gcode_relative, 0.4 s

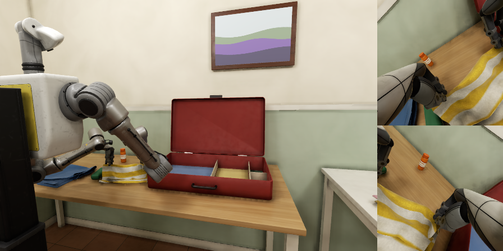R 610 -98 101, 0 0 -100, 95 32 0, 0, tips 18 49 132, 26 55 136, 6 60 135, -11 51 131. L 547 102 95, 1 0 -100, -98 -21 -1, 0, tips 17 -42 134, 25 -53 135, 9 -53 135, -11 -51 131. Base. Camera -506 -756 509, 95 29 -14, 29 -96 -2

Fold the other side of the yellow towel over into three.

T1 G91 G1 X-14.7 Y-4.3 Z-1.7
T2 G91 G1 X-5.5 Y-2.0 Z-1.3
